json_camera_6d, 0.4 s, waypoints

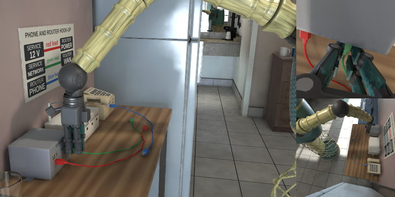R -236 157 986, -4 96 29, 15 -28 95, 15. Base. Camera 490, 2 -96 -28
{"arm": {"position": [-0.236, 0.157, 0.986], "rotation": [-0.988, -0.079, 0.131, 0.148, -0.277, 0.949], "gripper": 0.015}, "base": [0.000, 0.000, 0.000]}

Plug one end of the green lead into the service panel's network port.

{"arm": {"position": [-0.236, 0.156, 0.986], "rotation": [-0.989, -0.071, 0.133, 0.148, -0.279, 0.949], "gripper": 0.027}, "base": [0.000, 0.000, 0.000]}
